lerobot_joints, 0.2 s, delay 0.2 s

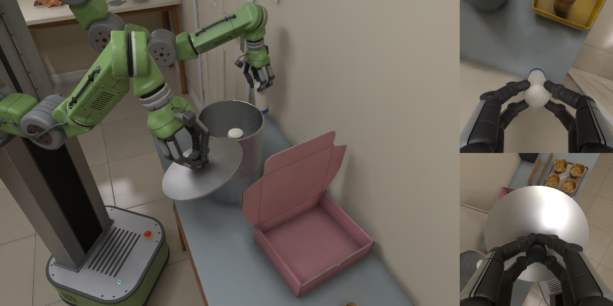R joints -3 -2 76 62 122 145 -120, 592 -167 365, 42 2 -91, -37 -91 -20, 0, tips 20 -5 144, 18 6 145, -18 5 145, -18 -6 145. L joints 24 19 39 56 50 -134 -8, 584 418 200, 13 6 -99, -82 57 -7, 20, tips 19 19 145, 18 -18 145, -18 -20 146, -18 21 146. Torso joints 792. Base. Camera 832 -648 881, -24 69 -68, 95 32 -1
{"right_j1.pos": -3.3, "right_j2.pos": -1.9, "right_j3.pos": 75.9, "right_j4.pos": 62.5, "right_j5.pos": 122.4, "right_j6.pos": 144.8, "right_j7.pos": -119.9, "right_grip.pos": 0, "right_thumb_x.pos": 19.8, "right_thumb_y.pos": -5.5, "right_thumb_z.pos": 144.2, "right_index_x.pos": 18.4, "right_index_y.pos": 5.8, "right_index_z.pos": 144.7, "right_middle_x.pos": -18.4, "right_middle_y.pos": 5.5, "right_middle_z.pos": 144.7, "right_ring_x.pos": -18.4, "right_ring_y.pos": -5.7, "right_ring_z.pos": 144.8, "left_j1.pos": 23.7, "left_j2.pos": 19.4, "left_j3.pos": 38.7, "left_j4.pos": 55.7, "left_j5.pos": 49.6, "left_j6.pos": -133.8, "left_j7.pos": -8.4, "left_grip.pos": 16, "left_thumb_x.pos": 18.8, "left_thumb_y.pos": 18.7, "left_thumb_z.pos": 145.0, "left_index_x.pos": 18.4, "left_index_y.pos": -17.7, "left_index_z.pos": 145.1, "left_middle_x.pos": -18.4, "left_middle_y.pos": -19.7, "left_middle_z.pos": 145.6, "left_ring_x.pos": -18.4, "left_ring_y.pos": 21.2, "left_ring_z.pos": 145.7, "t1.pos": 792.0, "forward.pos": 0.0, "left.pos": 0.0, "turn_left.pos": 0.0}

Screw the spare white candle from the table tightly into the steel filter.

{"right_j1.pos": -3.3, "right_j2.pos": -1.9, "right_j3.pos": 75.8, "right_j4.pos": 62.5, "right_j5.pos": 122.5, "right_j6.pos": 144.7, "right_j7.pos": -119.8, "right_grip.pos": 0, "right_thumb_x.pos": 18.7, "right_thumb_y.pos": 16.0, "right_thumb_z.pos": 131.4, "right_index_x.pos": 18.4, "right_index_y.pos": -27.2, "right_index_z.pos": 121.7, "right_middle_x.pos": -18.4, "right_middle_y.pos": -28.0, "right_middle_z.pos": 122.3, "right_ring_x.pos": -18.4, "right_ring_y.pos": 29.2, "right_ring_z.pos": 120.9, "left_j1.pos": 19.1, "left_j2.pos": -0.5, "left_j3.pos": 60.5, "left_j4.pos": 68.2, "left_j5.pos": 54.5, "left_j6.pos": -140.3, "left_j7.pos": 19.9, "left_grip.pos": 4, "left_thumb_x.pos": 17.9, "left_thumb_y.pos": 0.9, "left_thumb_z.pos": 137.1, "left_index_x.pos": 18.4, "left_index_y.pos": 8.3, "left_index_z.pos": 132.1, "left_middle_x.pos": -18.4, "left_middle_y.pos": 9.2, "left_middle_z.pos": 131.6, "left_ring_x.pos": -18.4, "left_ring_y.pos": -8.7, "left_ring_z.pos": 131.7, "t1.pos": 792.2, "forward.pos": 0.0, "left.pos": 0.0, "turn_left.pos": 0.0}
